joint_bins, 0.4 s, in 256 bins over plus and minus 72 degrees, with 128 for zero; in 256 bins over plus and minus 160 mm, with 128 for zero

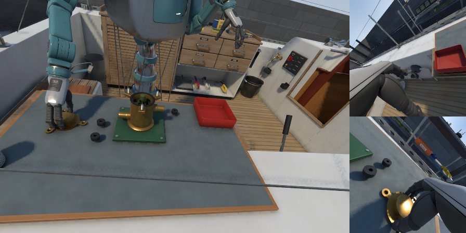R joints -35 20 27 98 11 -39 36, 201 -539 34, -2 -1 -100, 70 -72 -1, 68, tips 16 5 124, 24 89 126, 6 88 125. L joints 6 7 -15 143 -4 -107 15, 369 179 285, 0 0 -100, -100 0 0, 96, tips 15 12 123, 21 -106 124, 4 -106 125. Torso joints 375. Base. Camera 720 -654 464, -43 65 -63, 73 66 19

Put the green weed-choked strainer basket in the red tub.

124 130 130 135 131 124 128 176 128 130 128 128 128 128 128 128 128 128 128 128 128 128 128 128 255 128 128 128 128 128 128 128 128 128 128 128 128 128
